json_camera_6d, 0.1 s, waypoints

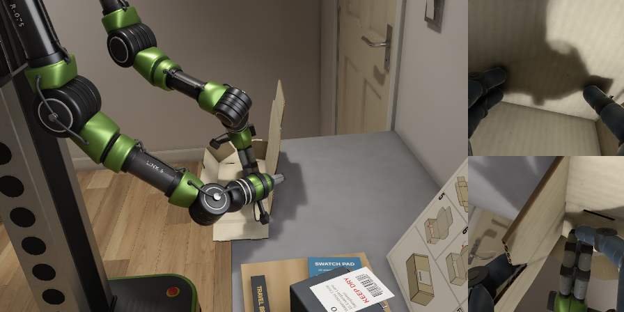R 85 71 1108, 34 -1 94, -86 41 32, 65, tips 0 -19 147, 12 37 146, -12 88 140. L 46 39 1237, 26 85 46, -14 -44 89, 80, tips 0 47 145, 12 -48 146, -12 -52 147. Base. Camera 1423, -9 -88 -47
{"right": {"position": [0.085, 0.071, 1.108], "rotation": [0.387, 0.913, -0.131, -0.857, 0.408, 0.315], "gripper": 0.065, "thumb": [0.000, -0.019, 0.147], "index": [0.012, 0.037, 0.146], "middle": [-0.012, 0.088, 0.140]}, "left": {"position": [0.046, 0.039, 1.237], "rotation": [-0.955, 0.298, 0.001, -0.137, -0.442, 0.886], "gripper": 0.080, "thumb": [0.000, 0.047, 0.145], "index": [0.012, -0.048, 0.146], "middle": [-0.012, -0.052, 0.147]}, "base": [0.000, 0.000, 0.000]}

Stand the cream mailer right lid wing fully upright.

{"right": {"position": [0.085, 0.070, 1.110], "rotation": [0.382, 0.914, -0.141, -0.856, 0.407, 0.320], "gripper": 0.066, "thumb": [0.000, -0.020, 0.146], "index": [0.012, 0.037, 0.147], "middle": [-0.012, 0.088, 0.140]}, "left": {"position": [0.047, 0.046, 1.244], "rotation": [-0.954, 0.298, 0.002, -0.138, -0.447, 0.884], "gripper": 0.088, "thumb": [0.000, 0.053, 0.145], "index": [0.012, -0.053, 0.147], "middle": [-0.012, -0.052, 0.147]}, "base": [0.000, 0.000, 0.000]}
